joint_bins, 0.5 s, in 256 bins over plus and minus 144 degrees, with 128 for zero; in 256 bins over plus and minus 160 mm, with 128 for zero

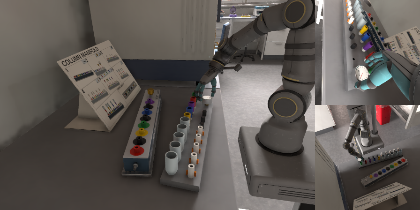R joints 30 -2 -22 126 40 65 -114, 314 -165 61, 0 0 -100, 76 65 0, 58, tips 13 4 104, 20 75 105, 6 75 105. Torso joints 458. Base. Camera 333 674 431, 20 -87 -44, -98 -21 -4

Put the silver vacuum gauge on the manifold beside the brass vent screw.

128 129 128 128 129 128 127 135 128 130 128 128 122 128 128 122 128 128 128 128 128
